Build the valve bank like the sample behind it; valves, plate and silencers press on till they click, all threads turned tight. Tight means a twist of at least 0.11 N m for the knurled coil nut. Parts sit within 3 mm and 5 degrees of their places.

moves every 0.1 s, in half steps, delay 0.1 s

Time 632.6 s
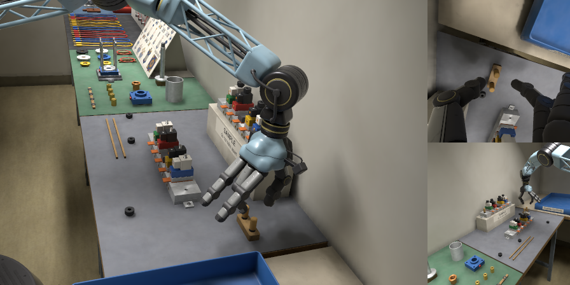C528 R537643455493600495417491445050t500462676i530625657m500535678r470624657e443535504

R500546502t500506499i500496503m500491498r500498501
R500536500t500501500i500499500m500498500r500500499
R500520500t500504500i500501499m500497500r500501499
R500508502t500504501
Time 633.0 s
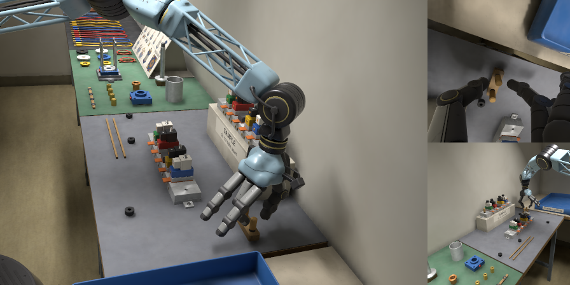C528 R537652455493600495418491444036t500467675i530622659m500527677r470622659e445540504

Rt500505499i500499501m500491498r500498502
Rt500500501i500500501m500501500r500500501
Rt500501500m500500501
Rt500499500i500501499m500503501r500501499
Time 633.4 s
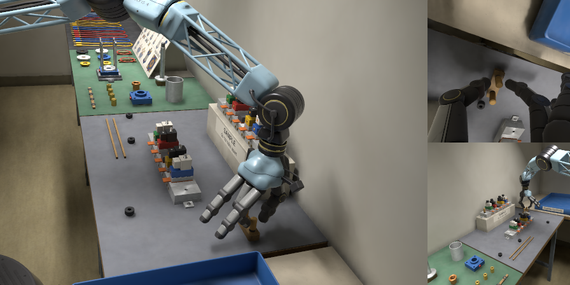C528 R537653455493600495418491444029t500471675i530624658m500523677r470624658e445541504

Rt500503500m500497501
Rt500505500m500496500
Rm500495500
Rt500505500m500495500
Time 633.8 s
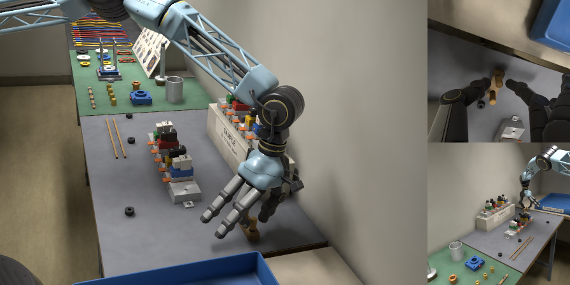C528 R537653455493600495418491444028t500473676i530624657m500524678r470622659e445541504

Rt500505500m500495500
Rt500505500m500495500
Rt500505500m500495500
Rt500505500m500495500
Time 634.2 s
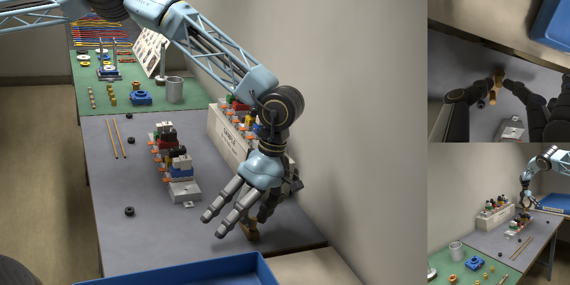C528 R537653455493600495418491444016t500478676i530624657m500518678r470622660e445541504

Rt500502500m500499500
Rt500514494i500497503m500477489r500501499
Rt500528485i500494505m500457473r500498502
Rt500538477i500493506m500446459r500494505
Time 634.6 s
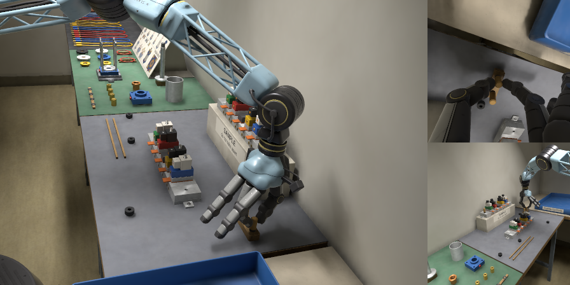C528 R537653455493600495418491444011t500481676i530624657m500515678r470621660e445541504

Ri500492506r500492506
Ri500492506r500491506
Ri500492506m500446460r500493505
Ri500492505r500492505
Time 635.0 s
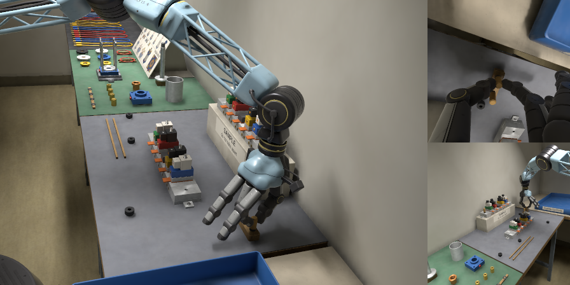C528 R537653455493600495418491444008t500483674i530615665m500514677r470612667e445541504

Ri500492505r500492505
Ri500492505
R500488500i500492505r500495503
R500472500i500492504r500496502
